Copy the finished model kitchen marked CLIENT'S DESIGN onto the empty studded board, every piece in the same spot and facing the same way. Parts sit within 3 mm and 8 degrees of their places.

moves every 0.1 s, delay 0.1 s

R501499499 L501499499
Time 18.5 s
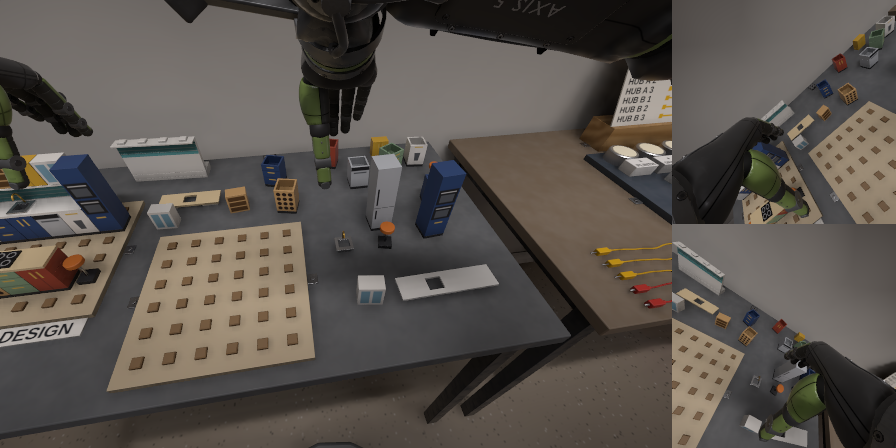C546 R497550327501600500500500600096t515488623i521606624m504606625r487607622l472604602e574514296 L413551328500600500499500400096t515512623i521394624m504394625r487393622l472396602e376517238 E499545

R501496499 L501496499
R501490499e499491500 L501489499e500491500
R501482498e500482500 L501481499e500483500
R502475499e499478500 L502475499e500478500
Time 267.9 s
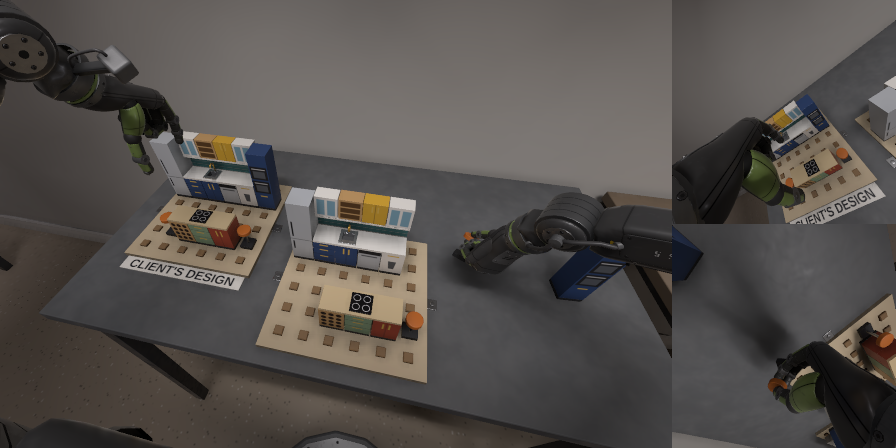C548 R575621344493546589478586454005t516538624i524558625m507557625r490542556l478542551e622544259 L430570355500600500477500403051t515498625i515408626m507457574r490459566l478461559e377552278 E512547

R511503493512497487500
R512504492512497487500
R513506492512497487500
R514508492510498489500t501513496i498493498r500501500e508522488
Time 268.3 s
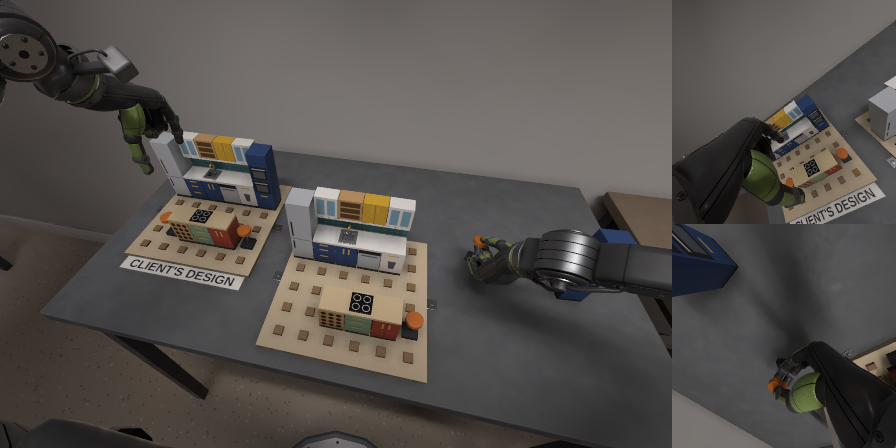C548 R580623341496530595498595470005t516538624i524558625m507557625r490542556l478542551e624548256 L430570355500600500477500403051t515498625i515408626m507457574r490459566l478461559e377552278 E512547

R513511493508499492500e506520489 Le500501501
R510511494505499495500
hold
R501500499
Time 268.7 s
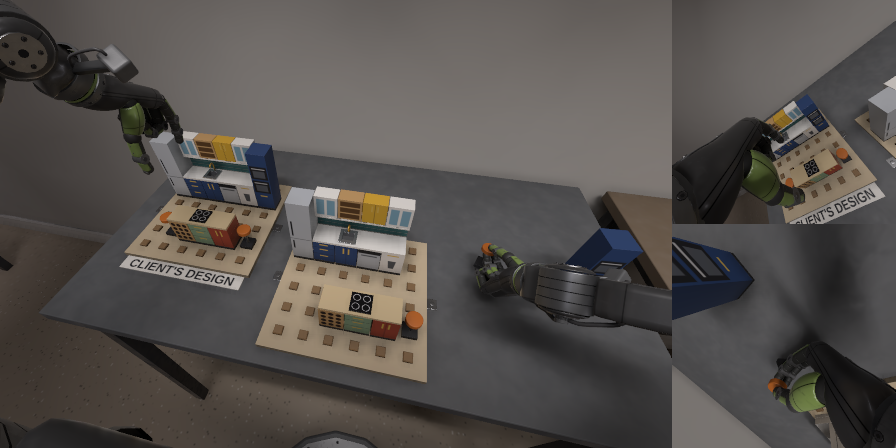C548 R584627339496521598509597479005t516538624i523558625m507556625r490543556l478542551e627555251 L430570355500600500477500403051t515498625i515408626m507457574r490459566l478461559e377552278 E512547

hold
hold
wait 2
R500501499
R500503499
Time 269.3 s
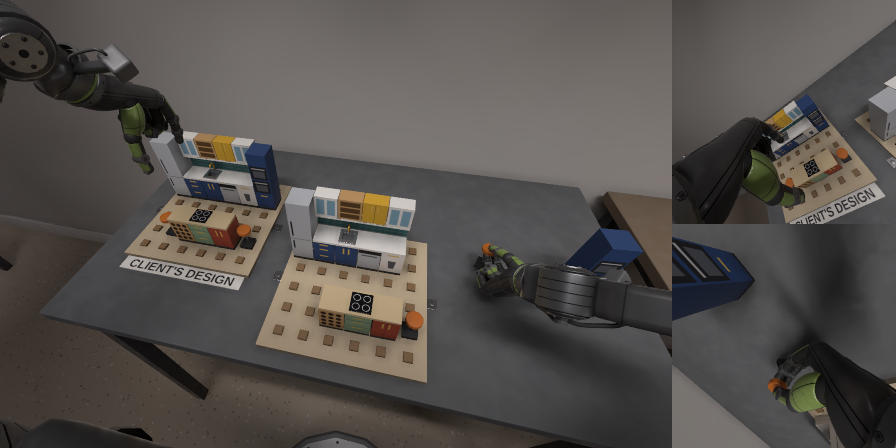C548 R584627339496521598509597479005t516538624i523558625m507556625r490543556l478542551e627555251 L430570355500600500477500403051t515498625i515408626m507457574r490459566l478461559e377552278 E512547

R501504499
R501504499
R500504499
R500504499
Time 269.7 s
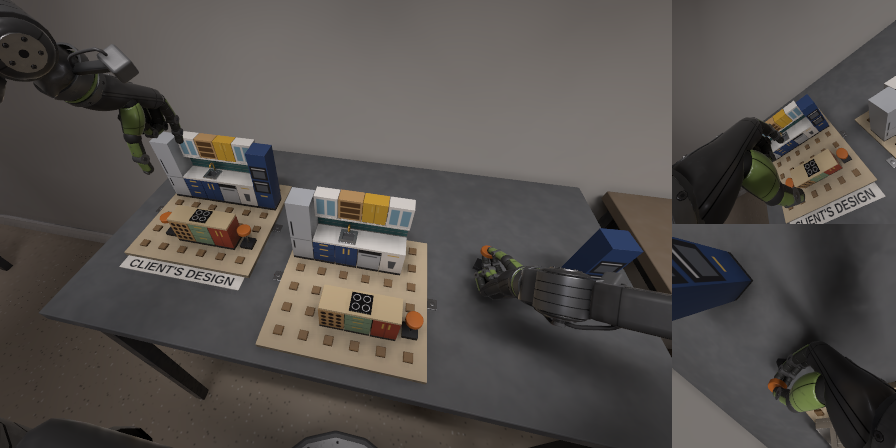C548 R584629339496521598509597479005t516538624i523558625m507556625r490543556l478542551e626556251 L430570355500600500477500403051t515498625i515408626m507457574r490459566l478461559e377552278 E512547

R501504499
R501503499
R500503499
R500504499
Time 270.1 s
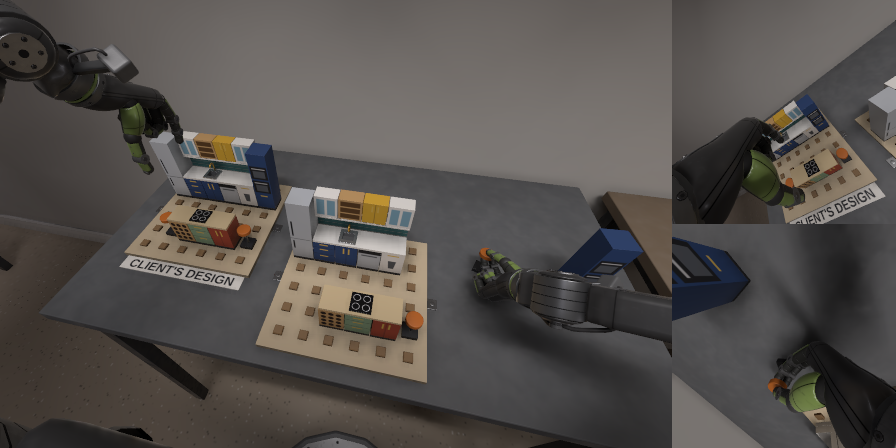C548 R584631339496521598509597479005t516537625i523557625m507556625r490543556l478542551e626558252 L430570355500600500477500403051t515498625i515408626m507457574r490459566l478461559e377552278 E512547

R501499499
R501498499
hold
hold
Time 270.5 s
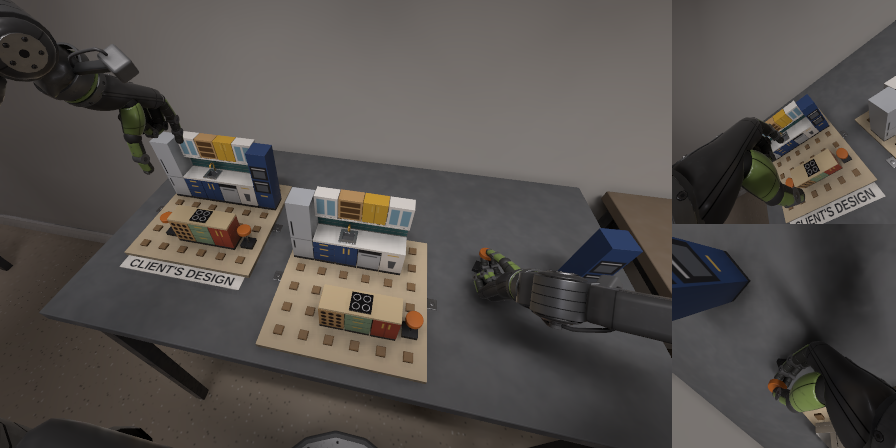C548 R584631339496521598509597479005t516537625i523557625m507555625r490543556l478542551e626558252 L430570355500600500477500403051t515498625i515408626m507457574r490459566l478461559e377552278 E512547

hold
hold
R500499499t501511496i500496498m499496498
R500498499t500504499i500499499m500498499
Rt500499500i500501500m500501500
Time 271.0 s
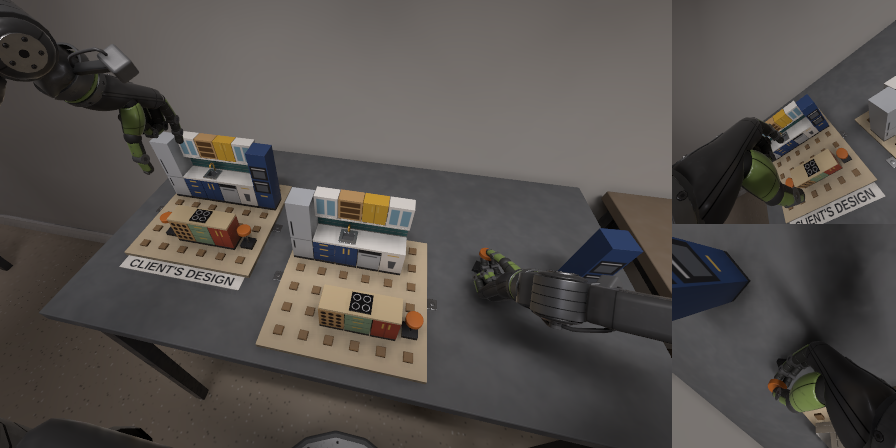C548 R584631339496521598509597479005t516537625i523557625m506556625r490543556l478542551e626558252 L430570355500600500477500403051t515498625i515408626m507457574r490459566l478461559e377552278 E512547

R501498499t500496500i499503500m500503500
R501498496t500495500i500505500m500505500
R501498493t500492499i500508500m500509499r500499502l501498502
R500498489t500495500i501505501m500506500r500498506l501498505
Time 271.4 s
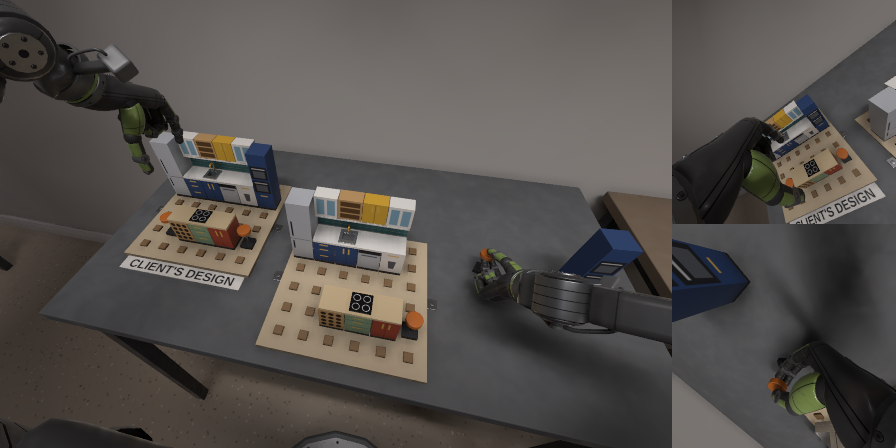C548 R584630338496521598509597479014t516532625i523561625m507560625r490543556l478542551e627558251 L430570355500600500477500403051t515498625i515408626m507457574r490459566l478461559e377552278 E512547

R500498486i500502500r500499504l500499504
R501496484l500499503
R501495483r500500502l500500502
R501496489
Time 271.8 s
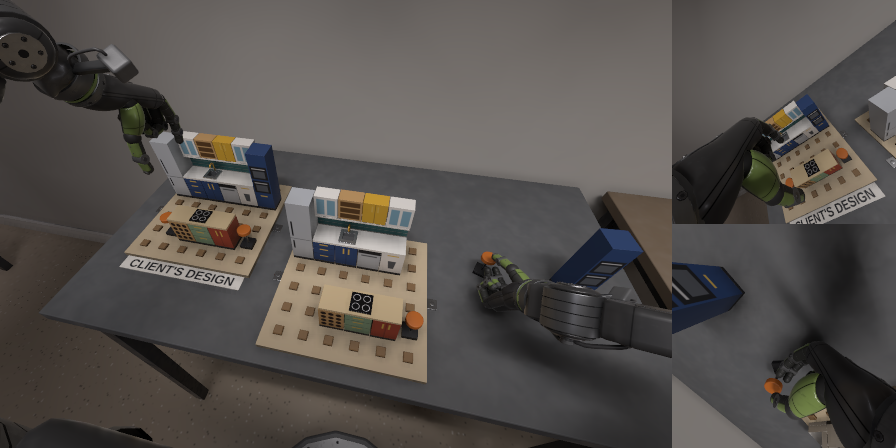C548 R584629332496521598509597479022t515528625i523565625m507565625r490541561l478539556e628558247 L430570355500600500477500403051t515498625i515408626m507457574r490459566l478461559e377552278 E512547

Rr500500502l500500502
Rr500500502
Rr500500502l500500502
Rr500500502l501500502
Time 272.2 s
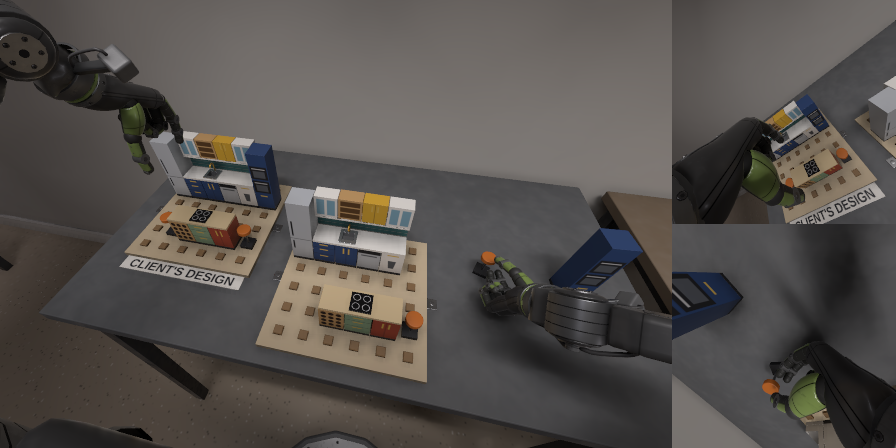C548 R585629331496521598509597479022t516528625i523565625m507565625r490541564l478539558e629558245 L430570355500600500477500403051t515498625i515408626m507457574r490459566l478461559e377552278 E512547

hold
R500492498t499489499i500512500m500512500r500499501
R501480499500499499500t499482499i500519500m500519500r500499501
R501475500499495496500t500484500
R501479502497490492500
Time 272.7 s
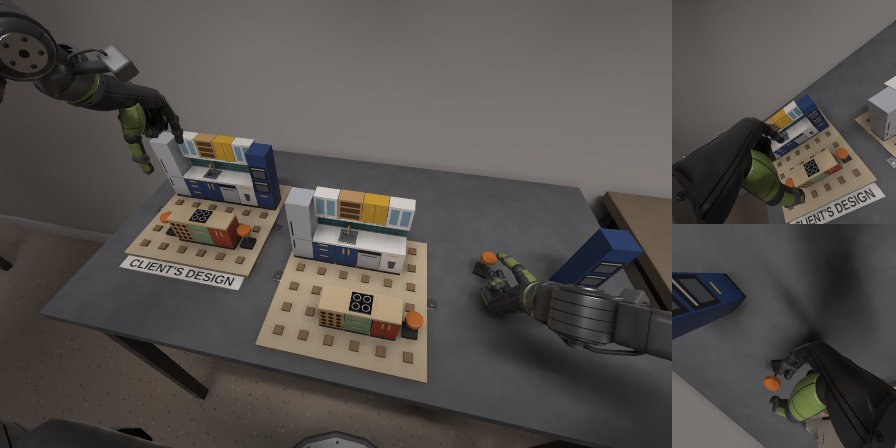C548 R585625331496521598509597479041t515520624i523575625m507575625r490540566l479539560e630556243 L430570355500600500477500403051t515498625i515408626m507457574r490459566l478461559e377552278 E512547

R501485503497487489500
R501491503497486488500t500499500
R502494502496486489500e500496499
R502496502496486489500
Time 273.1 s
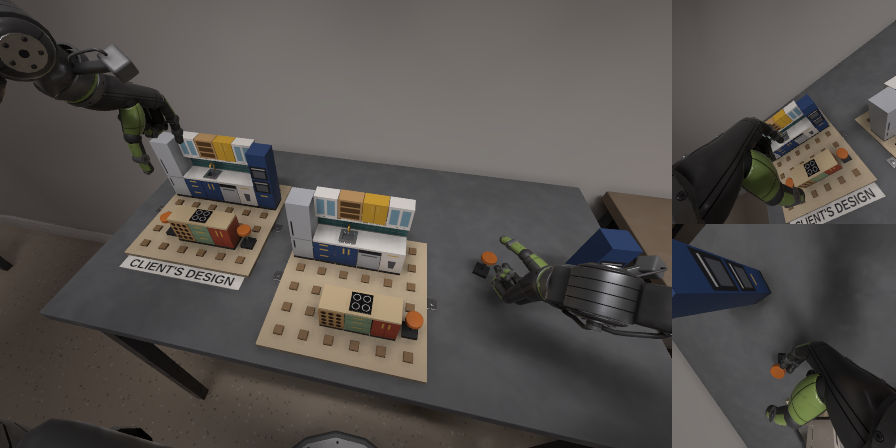C548 R585619332482527594528594478059t515510625i523583625m507584625r490540566l479539560e630550243 L430570355500600500477500403051t515498625i515408626m507457574r490459566l478461559e377552278 E512547

R502497502497486488500
R501497502497486488500e498496504
R501498502496486489500
R501498502496486489500
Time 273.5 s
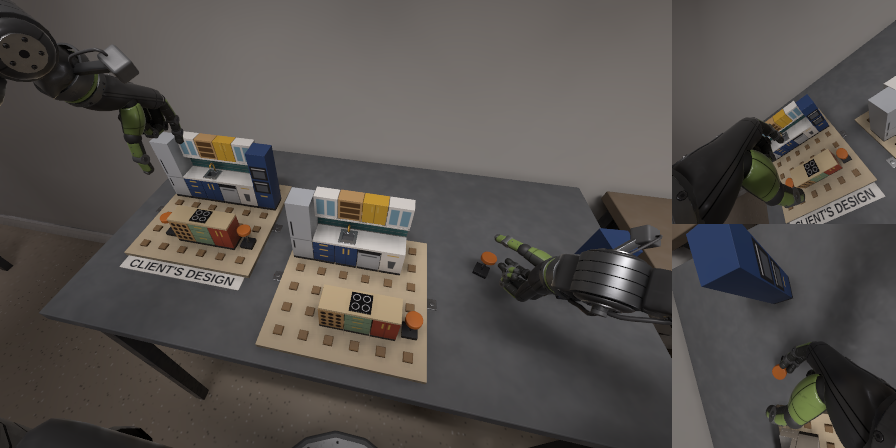C548 R585618333468537587548586481059t515510624i523583625m507584625r490540566l479539560e630549243 L430570355500600500477500403051t515498625i515408626m507457574r490459566l478461559e377552278 E512547

R501498502496486488500
R501498502497487488500e498496505
R501499502497487488500e500502502
R501499502496486489500
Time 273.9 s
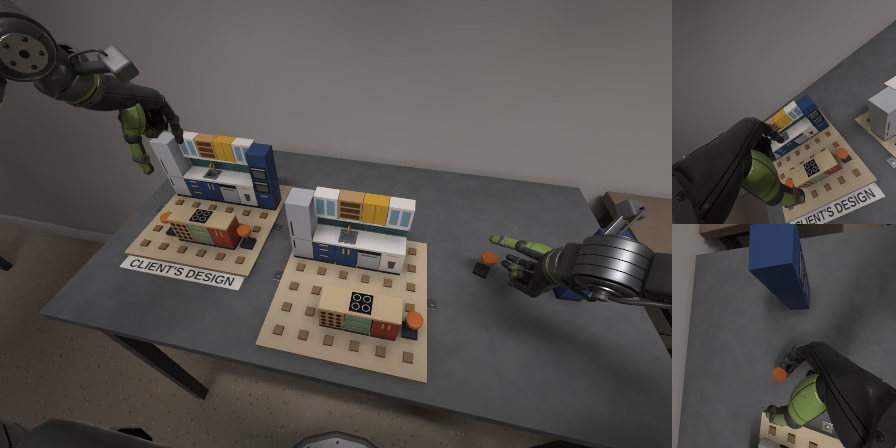C548 R585618334458549577566575488059t515510624i523583625m507584625r490540566l479539560e629546245 L430570355500600500477500403051t515498625i515408626m507457574r490459566l478461559e377552278 E512547

R500499502496486489500
R500498503497486488500
R500499502497486488500
R500499502496486489500
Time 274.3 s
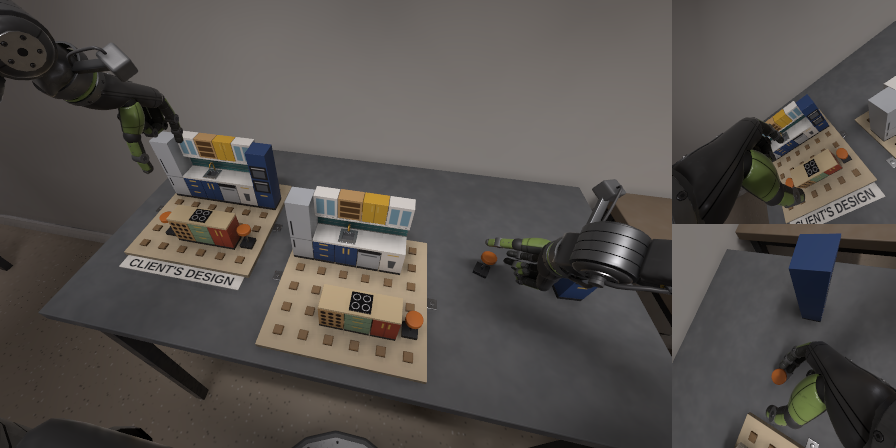C548 R585618335453561564579561500059t515510624i523583625m507584625r490540566l479539560e628544247 L430570355500600500477500403051t515498625i515408626m507457574r490459566l478461559e377552278 E512547

R500499502496487489500e497501507
R501499502497487488500
R501500502496486488500
R499499503496486489500
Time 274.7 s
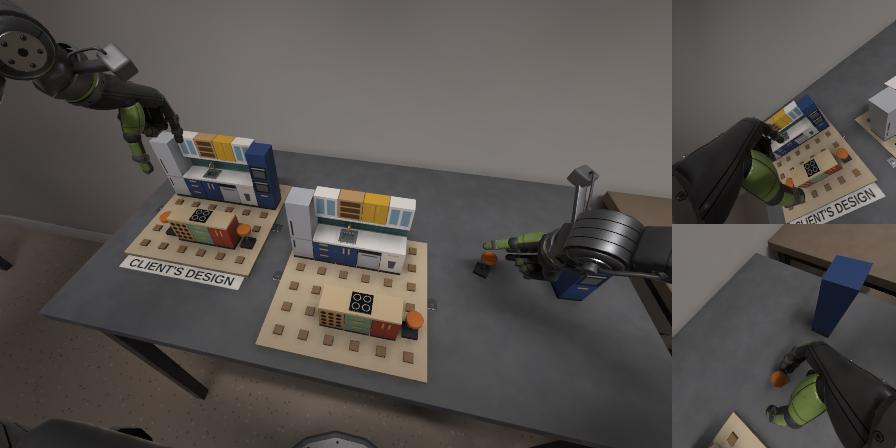C548 R585619336453573550587547514059t515510624i523583625m507584625r490540566l479539560e627544250 L430570355500600500477500403051t515498625i515408626m507457574r490459566l478461559e377552278 E512547

R499499502497486489500
R500500502497486488500
R500500502496487488500e497502507
R499500502496487489500
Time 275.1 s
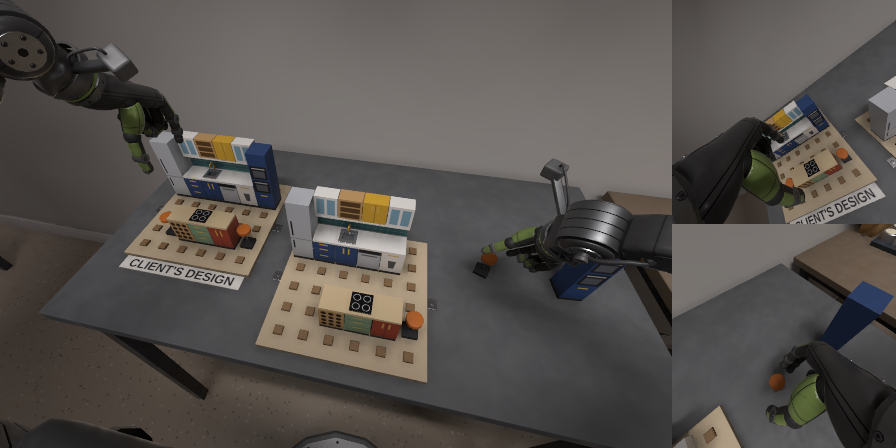C548 R585619336457583535589533531059t515510624i523583625m507584625r490540566l479539560e624541254 L430570355500600500477500403051t515498625i515408626m507457574r490459566l478461559e377552278 E512547

R499500502497486489500
R499500503497486489500
R499500502496486488500
R499500502496486488500
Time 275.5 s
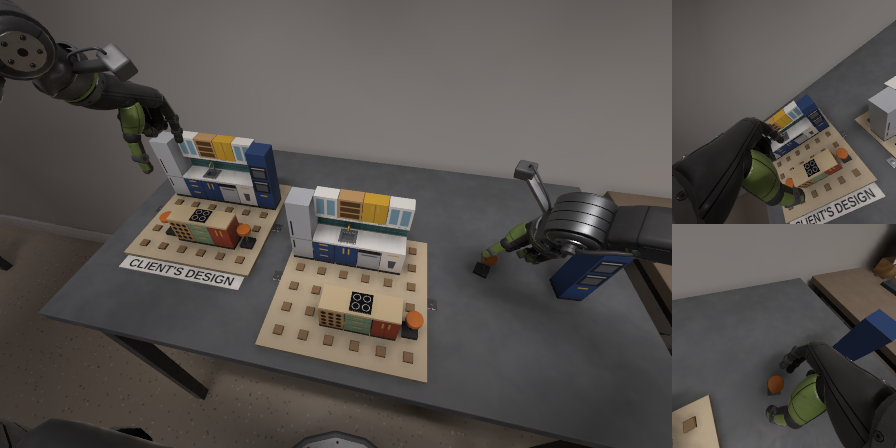C548 R585620338466592521585520549059t515510624i523583625m507584625r490540566l479539560e622541258 L430570355500600500477500403051t515498625i515408626m507457574r490459566l478461559e377552278 E512547

R499500502497487489500e494499509
R499500502497487489500e496506508
R498501502497486489500
R499502502497486489500
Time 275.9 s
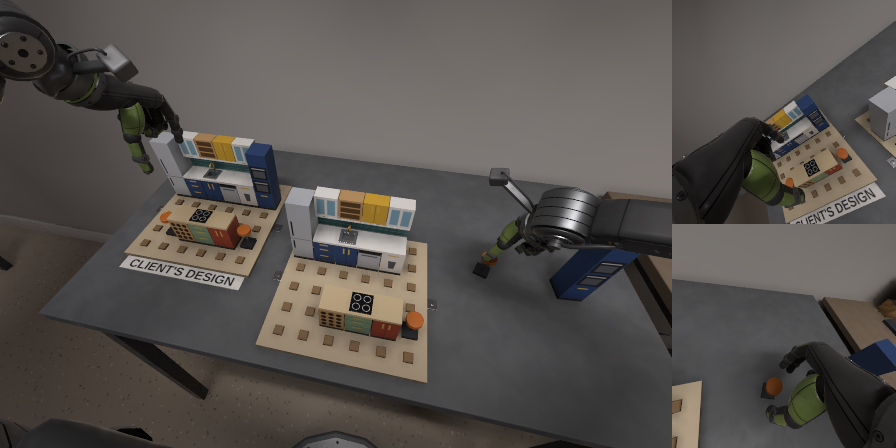C548 R585621338480598510576509565059t515510624i523583625m507584625r490540566l479539560e620541261 L430570355500600500477500403051t515498625i515408626m507457574r490459566l478461559e377552278 E512547

R499502503496486488500
R498501503496486488500
R499501502497490491500
R500500500499495496500
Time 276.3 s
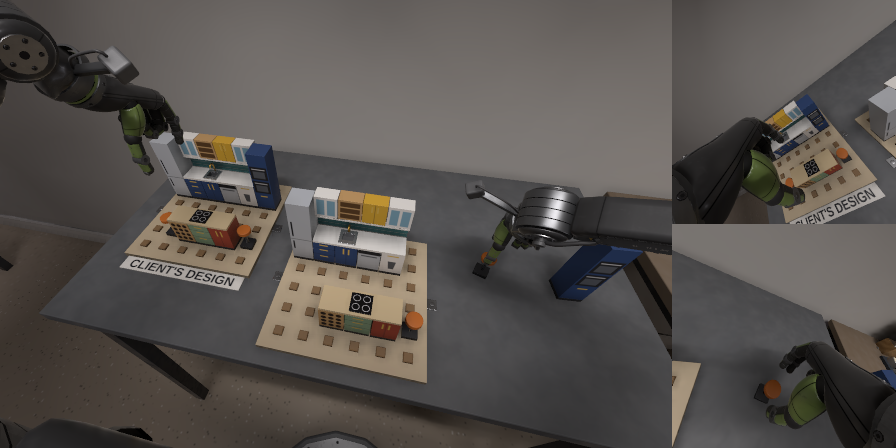C548 R584622340497600501561501580059t515510624i523583625m507584625r490540566l479539560e617540265 L430571355500600500477500403051t515498625i515408626m507457574r490459566l478461559e377552278 E512547

hold
hold
hold
R503506499501501500500t500505500i500495500m500495500e501507500
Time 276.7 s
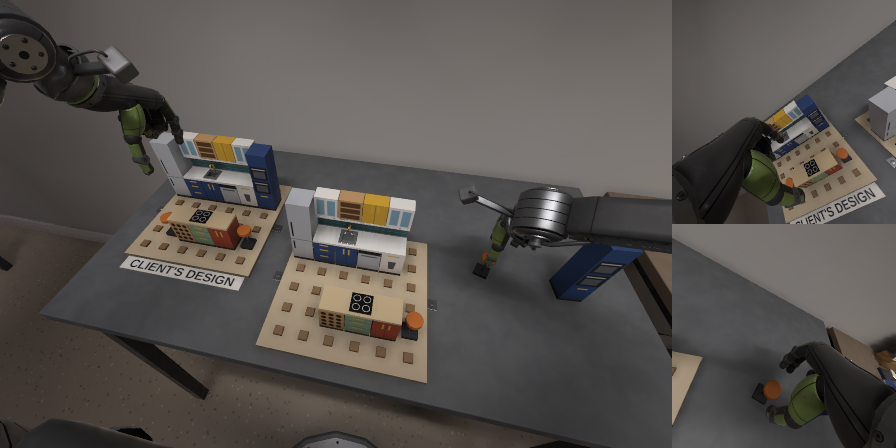C548 R584622340500600500557500582059t515510624i523583625m507584625r490540566l479539560e616539266 L430571355500600500477500403051t515498625i515408626m507457574r490459566l478461559e377552278 E512547

R504513498501501499500e503517500
R504515498500501499500t500505500i500495500m500495500
R502513499i500499500m500499500
R500511499t500507499i500497500m500497499r500500498l500500498
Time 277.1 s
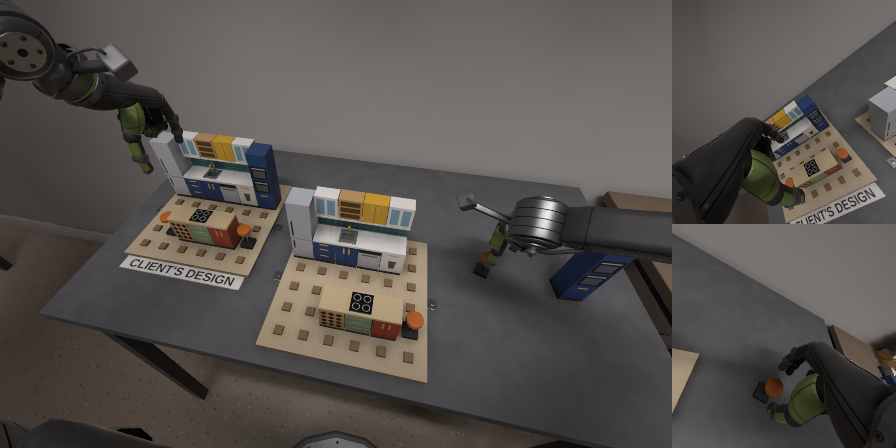C548 R586627340501600500558499581049t515515625i523579625m507579625r490540566l479539560e617544266 L430570355500600500477500403051t515498625i515408626m507457574r490459566l478461559e377552278 E512547

R500506499t500502500i500499500m500498500r500500499l500500499
Rt500507499i500496500m500495499r500500498l500500499
R501500498t500497500i501500500m500500501r500500501l500500501
hold
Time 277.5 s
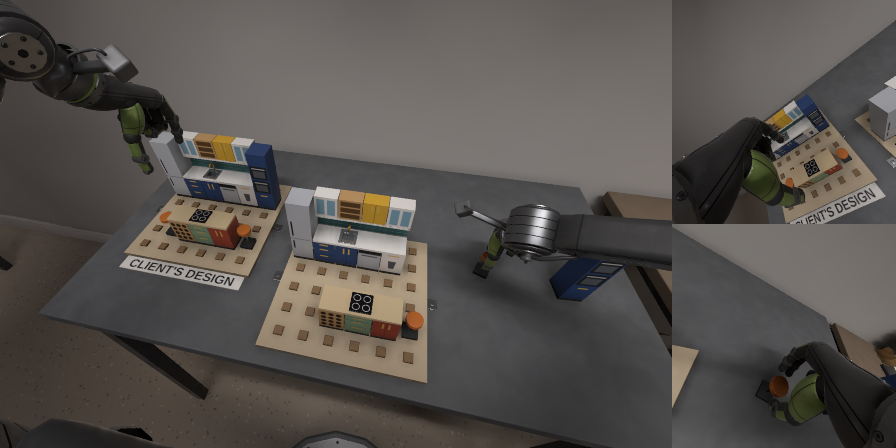C548 R585630340501600500558499581042t515519624i523577625m507576625r490540565l479539559e616546267 L430570355500600500477500403051t515498625i515408626m507457574r490459566l478461559e377552278 E512547

Ri500502500
Rt500505500i500494500m500494500r500500501
Rt500512500i500489500m500487499
Ri500489500
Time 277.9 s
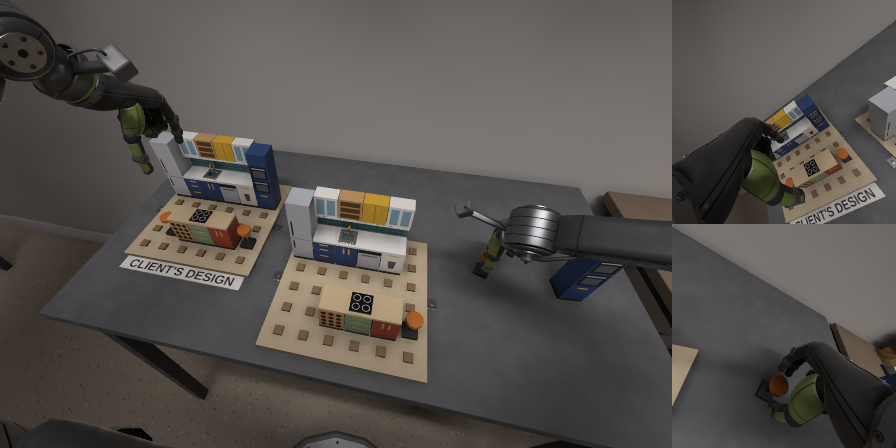C548 R586630340501600500558499581044t515518624i524576625m507576626r490540566l478539559e616546267 L430570355500600500477500403051t515498625i515408626m507457574r490459566l478461559e377552278 E512547

Rt500505500i500496500m500494500
Rt500499500m499500500
Rt500505498i499498499m499498499r500500499l501500499
Rt501511497i499495499m500496498r500500497l501500497
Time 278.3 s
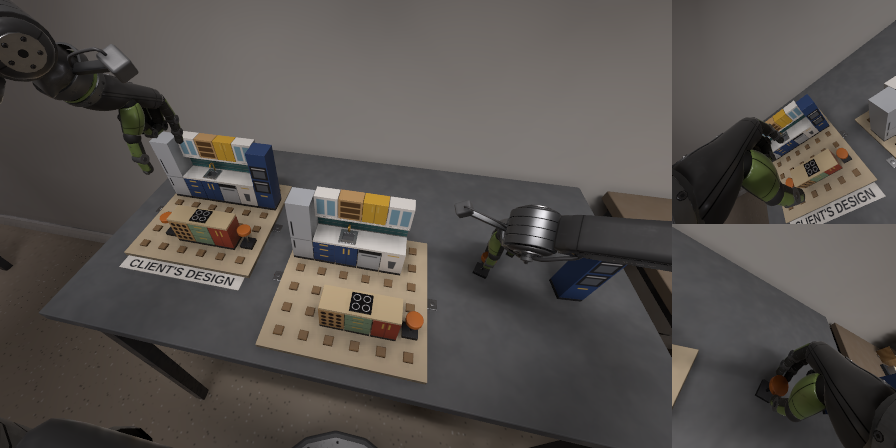C548 R586630340501600500558499581028t515525624i524568625m506566626r490540566l478539559e616546267 L430570355500600500477500403051t515498625i515408626m507457574r490459566l478461559e377552278 E512547

Rt501514497i499494499m500494498
Rr500500497
Ri499493498m500493498r500500497l501500498
Ri499492498l501500498
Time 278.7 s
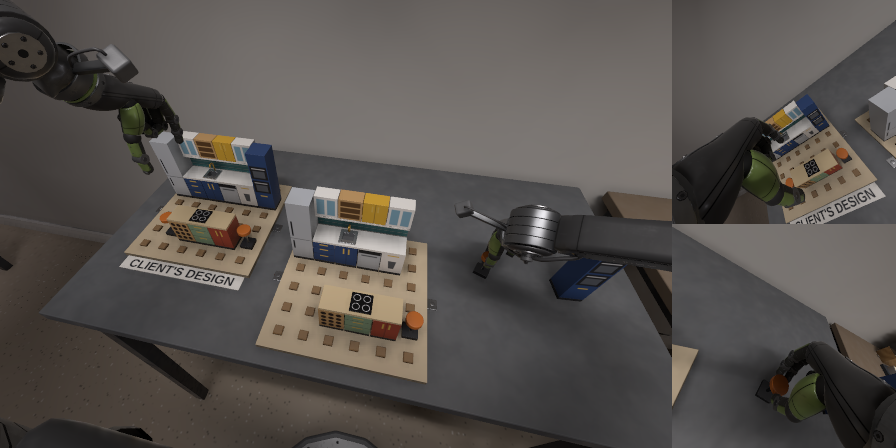C548 R586630340501600500558499581025t515527624i524568625m506566625r490540563l479539557e616546267 L430570355500600500477500403051t515498625i515408626m507457574r490459566l478461559e377552278 E512547

Rt501512497r500500497l500500498
Rr500500497l500500498
R500497499
R500487499t501513497r500501497l500501498
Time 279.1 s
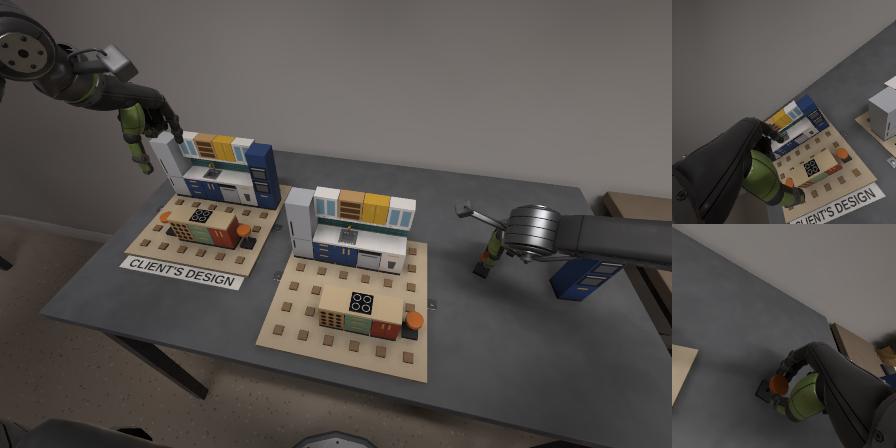C548 R586630340501600500558499581025t515527624i524567625m506565625r490540560l479539554e616546267 L430570355500600500477500403051t515498625i515408626m507457574r490459566l478461559e377552278 E512547

R500474499
R499462498
R496457496r500501499l500501499
R485464489500498500500
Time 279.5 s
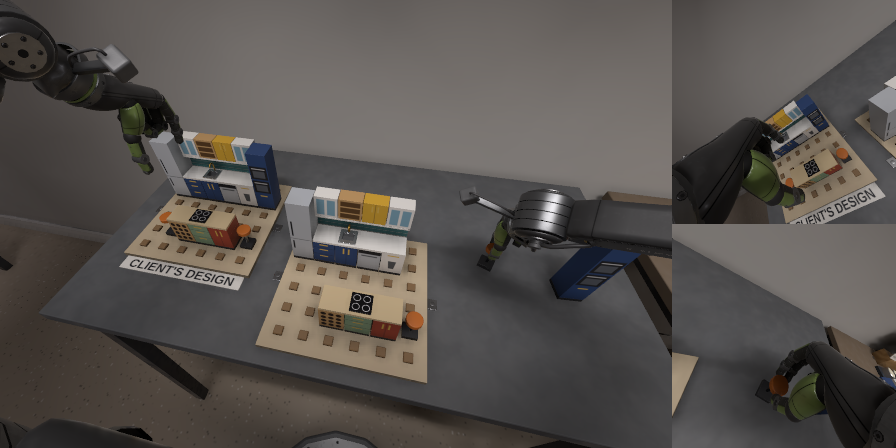C548 R585620340501600501558499581025t515527624i524567625m506565625r490541557l479540552e617541265 L430570355500600500477500403051t515498625i515408626m507457574r490459566l478461559e377552278 E512547

R472476481500497500500
R463486476500497500500r499501499l500501499
R457492474500496500500
R455494474499495501500e484490515
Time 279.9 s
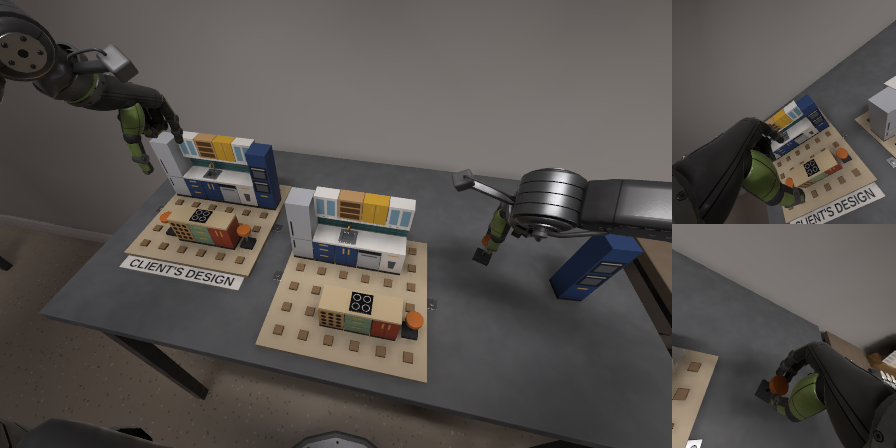C548 R574609333501600501555498583025t515527624i524567625m506565625r490541556l478541551e616535264 L430570355500600500477500403051t515498625i515408626m507457574r490459566l478461559e377552278 E512547

R455494476499494501500
R454493477500493500500
R454493479500493500500
R453493481499493501500
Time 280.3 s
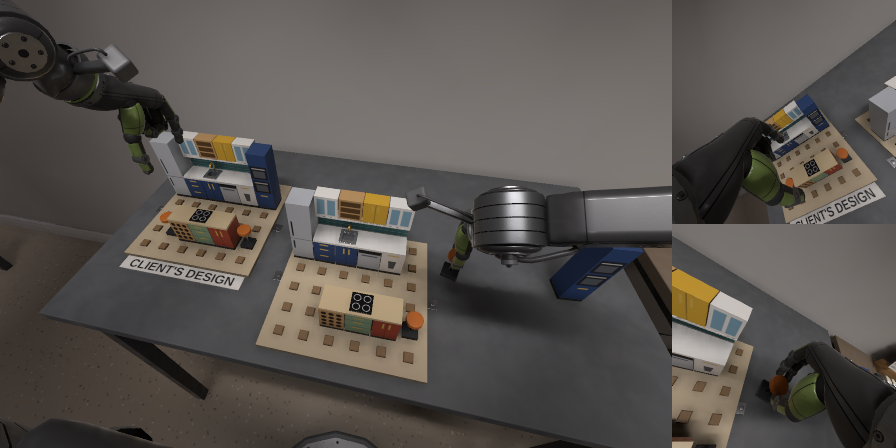C548 R554606323501600501548499588025t515527624i524567625m506565625r490542556l478542551e609531272 L430570355500600500477500403051t515498625i515408626m507457574r490459566l478461559e377552278 E512547

R452494483499493501500
R451494487500493500500
R450493490500493500500
R450493492499493501500
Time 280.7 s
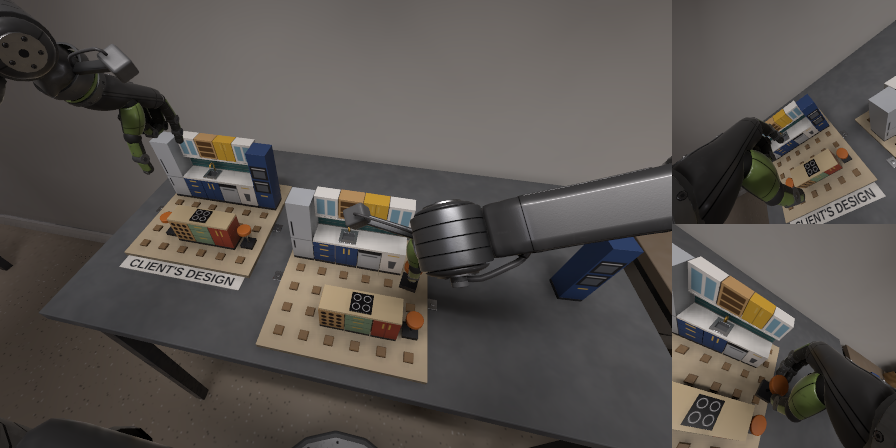C548 R532604316501600501538499592025t515527624i524567625m506565625r490542556l478542551e594529282 L430570355500600500477500403051t515498625i515408626m507457574r490459566l478461559e377552278 E512547

R450493494500494501500
R450493496500494501500e456497514
R450494497500494501500e455497511
R451495499500495501500e458508511
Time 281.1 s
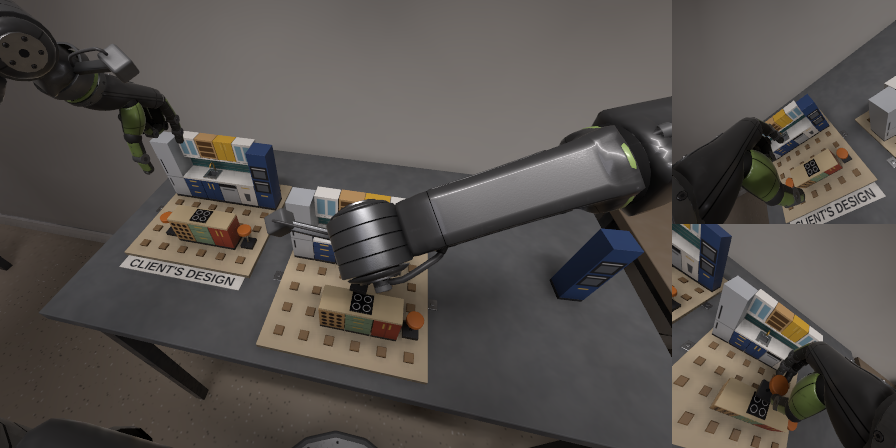C548 R509601314500600500529500596025t515527624i524567625m506565625r490542556l478542551e576527290 L430570355500600500477500403051t515498625i515408626m507457574r490459566l478461559e377552278 E512547

R455498500500496500500e465527513
R469512500e475542513
R483529500e485547510
R494540500e493554506
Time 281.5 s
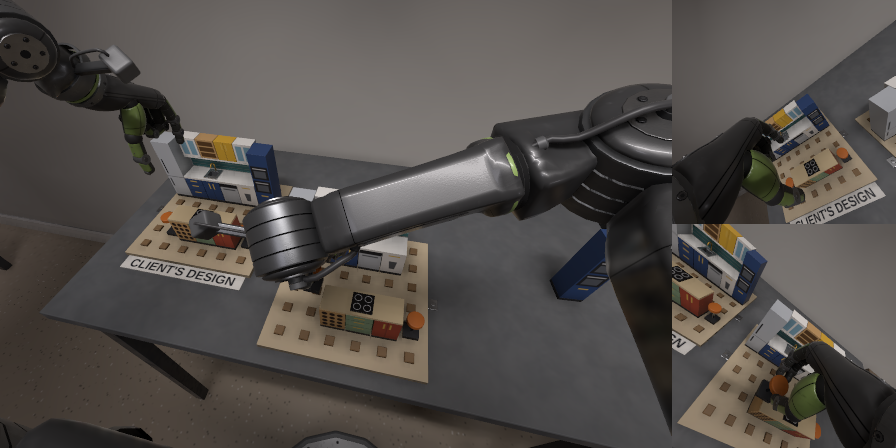C548 R491603314501600500523500597025t515527624i524567625m506565625r490542556l478542551e561538296 L431571355500600500477500403051t515498625i515408626m507457574r490459566l478461559e378552278 E512547

R500545499e500559502 Le500501500
R501538499e502550499
R501526499e501534497
R501515498e501518498
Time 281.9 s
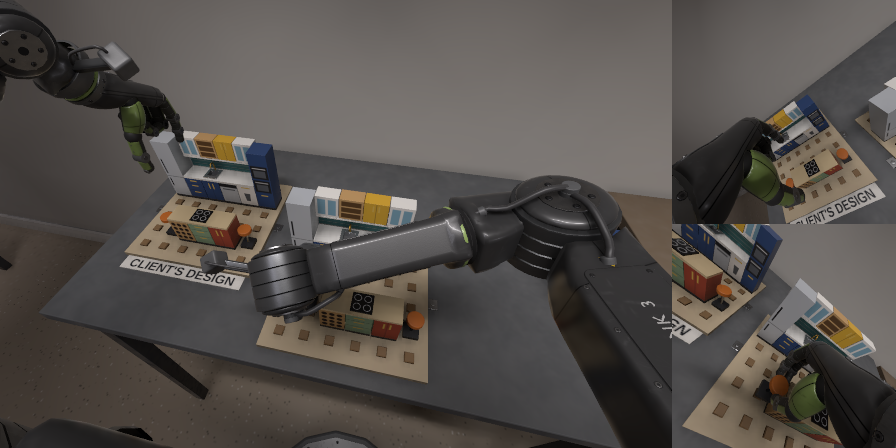C548 R488620314500600500523500597025t515527624i524567625m506565625r490542556l478542551e559560297 L431570355500600500477500403051t515498625i515408626m507457574r490459566l478461559e377552278 E512547

Re499506499
hold
hold
hold
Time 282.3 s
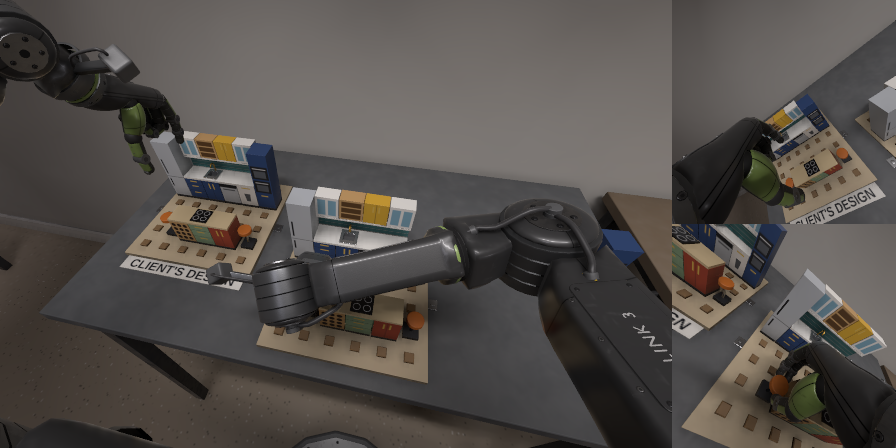C548 R488624314500600500523500597025t515527624i524567625m506565625r490542556l478542551e559565296 L431570355500600500477500403051t515498625i515408626m507457574r490459566l478461559e377552278 E512547

hold
R501499499500498500500
R502500498501496500500e504505499
R502502498e504511498
R501503498501499501500e502511498
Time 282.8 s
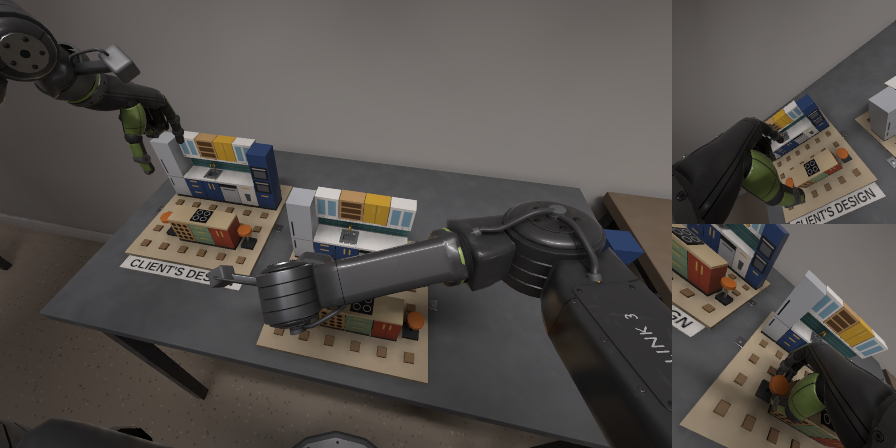C548 R488624314500600501520499598025t515527624i524567625m506565625r490542556l478542551e561566296 L431570355500600500477500403051t515498625i515408626m507457574r490459566l478461559e377552278 E512547

R501504499e501510498
R501504499e501510498
R501504499e500512497
R501504499e500512497
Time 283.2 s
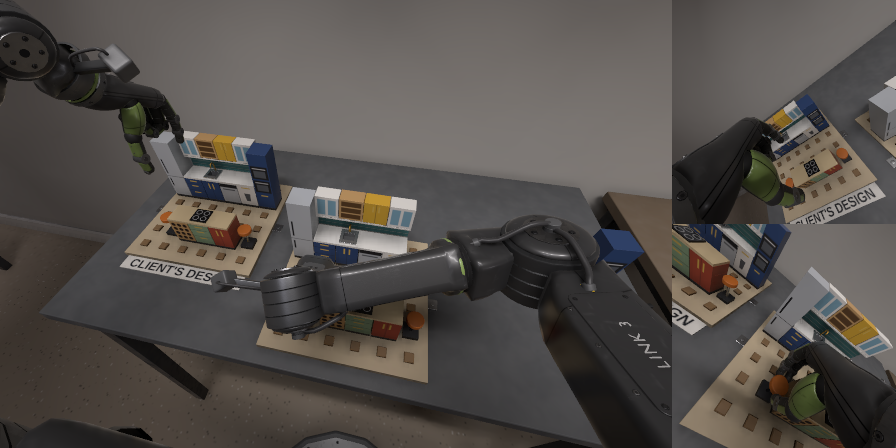C548 R488626314499600502520499598025t515527624i524567625m506565625r490542556l478542551e562571295 L431570355500600500477500403051t515498625i515408626m507457574r490459566l478461559e377552278 E512547

R501503499e499508498
Re499504499
hold
hold
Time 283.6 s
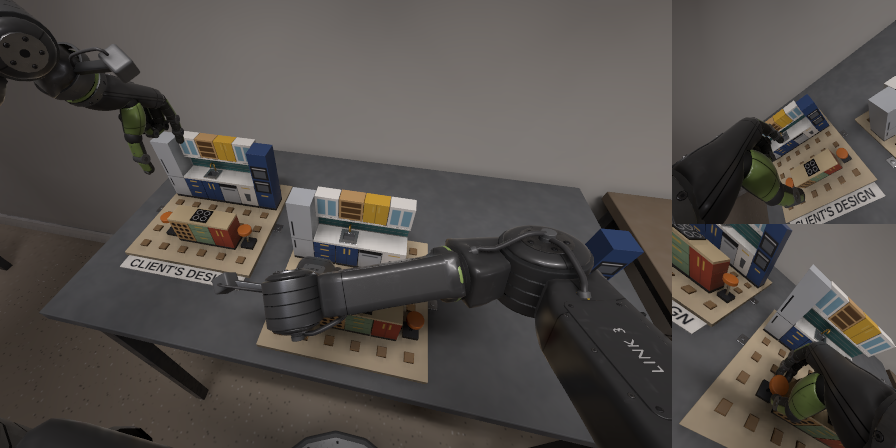C548 R488627314499600502520499598025t515526624i524567625m506565625r490542556l478542551e562574294 L431570355500600500477500403051t515498625i515408626m507457574r490459566l478461559e377552278 E512547

hold
R501499499t500507498i500497499m500497499
Rt500501500i500501500m500500501
Rt500498500i500502500m500502500
R501499498t500496500i500504500m500504500
Rt500493500i500507500m500510499r500499502l500499501
Rm500509500r500499506l501497503
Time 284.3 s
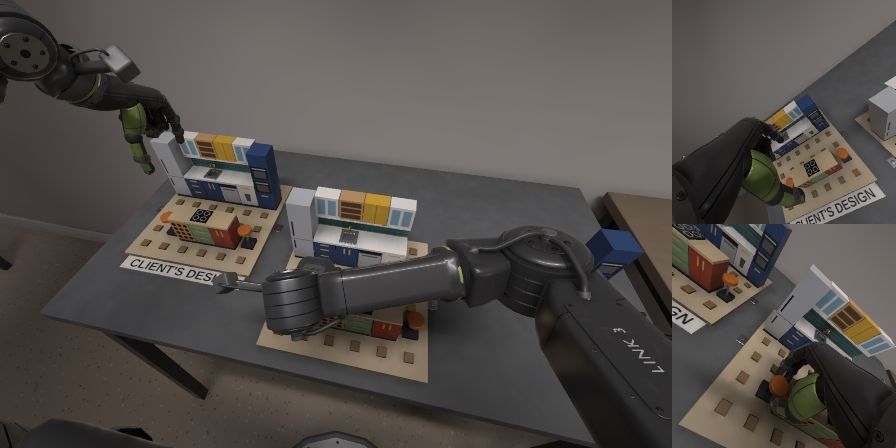C548 R488627314499600502520499598029t515524624i524569625m506567625r490542556l478542551e562574294 L431570355500600500477500403051t515498625i515408626m507457574r490459566l478461559e377552278 E512547

Rt500497500m500505500r500499505l500499504
R501497499t500496500i500505500m500505500l501498504
R502486499t500484500i500516500m500516500r500500502l501499505
R506475499t500474500i500526500m500526500r500500502l501499504
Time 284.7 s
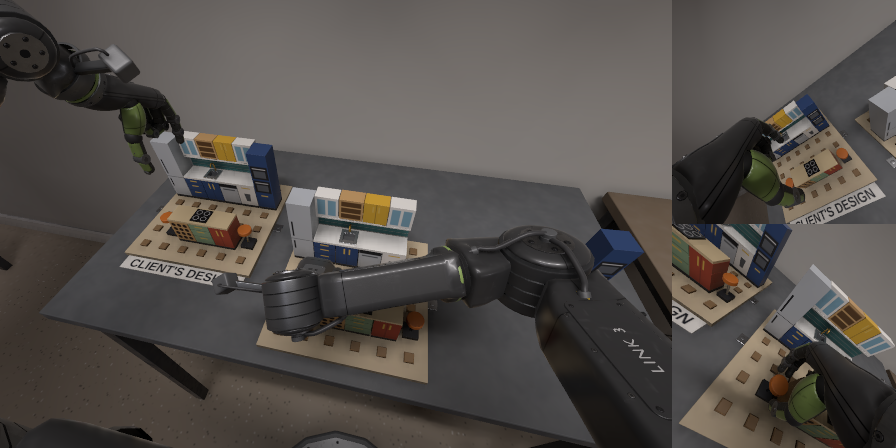C548 R488627314499600502520499598043t515518624i524576625m506575625r490541561l478540555e562574294 L431570355500600500477500403051t515498625i515408626m507457574r490459566l478461559e377552278 E512547

R520470501500499500500r500500502e517477503
R534469502r500500502l500500502e531462502
R544474503r500500502e541460497
R549480504r500500502e546473490
